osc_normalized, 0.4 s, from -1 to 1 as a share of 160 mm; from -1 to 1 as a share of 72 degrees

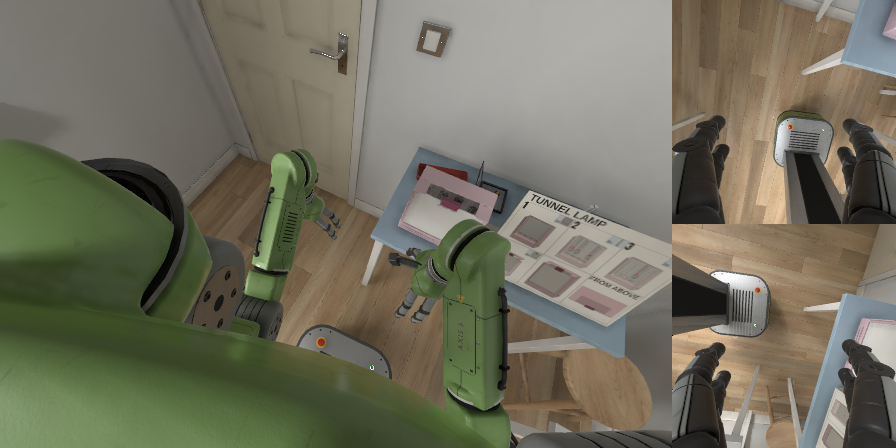R 311 -67 283, 5 10 -99, 99 14 6, 126, tips 18 -74 147, 18 73 147, -18 73 147, -18 -73 147. L 389 240 209, 6 -4 -100, 11 -99 4, 126, tips 18 74 147, 18 -74 147, -18 -74 147, -18 74 147. Base. Head 24 62. Camera 90 26 884, 43 19 -88, 41 -91 0

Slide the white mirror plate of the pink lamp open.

[0.182, -0.128, 0.056, -0.029, -0.156, 0.373, -0.60, 0.000, 0.083, -0.004, 0.000, -0.103, -0.004, 0.000, -0.103, -0.004, 0.000, 0.103, -0.004, 0.233, -0.391, 0.173, -0.026, -0.112, 0.161, -0.60, 0.000, -0.090, 0.002, 0.000, 0.103, 0.003, 0.000, 0.103, 0.003, 0.000, -0.103, 0.003, 0.000, 0.000, 0.000, 0.000, 0.000]
